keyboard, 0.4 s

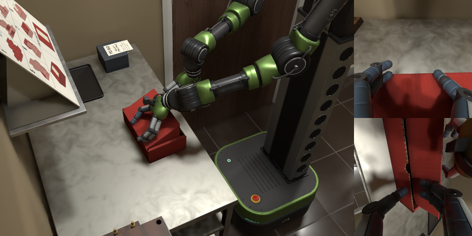R -32 1057 1049, -60 73 -32, -65 -68 -34, 22, tips 0 -19 145, 12 20 147, -12 20 147. L -141 1060 919, -68 65 -34, -39 7 92, 79, tips 0 49 146, 12 -48 146, -12 -47 146. Base. Camera 2013, 0 74 68, 100 0 0

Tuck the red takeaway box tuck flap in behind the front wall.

R> d5 f9 w3 z2 index 0 -2 0 middle 0 -3 -1 L> d1 k5 j9 x1 middle 0 -2 1
